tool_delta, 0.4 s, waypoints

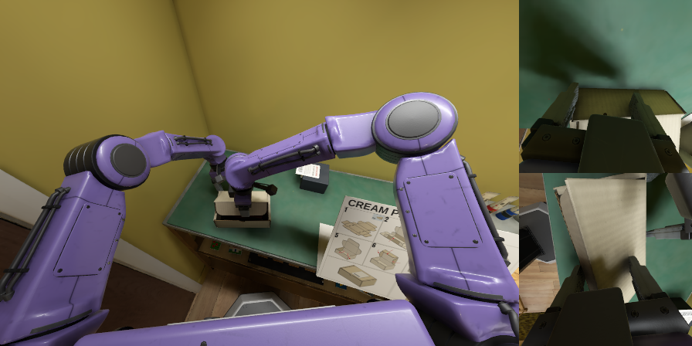R -49 545 315, 0 99 11, 0 -11 99, 72. L -119 613 420, 24 95 -21, 97 -24 2, 83. Base. Head -5 50. Camera 1517, 0 77 64, 100 0 0

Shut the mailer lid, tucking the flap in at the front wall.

R499509520497500500503 L501500500500500500500 B500500500 E501500
